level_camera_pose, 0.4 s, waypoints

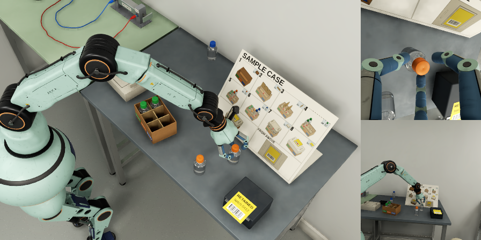R 179 1130 713, 44 90 -4, 35 -21 -91, 42, tips 0 -29 147, 25 14 146, -25 15 147. Base. Camera 1217, -1 80 60, 100 1 0
R545783428544590496535479409042t500500500i500500500m500500500 B500500500

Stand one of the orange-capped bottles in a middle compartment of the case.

R545782428544590496535479409021t500513498i488493497m512493497
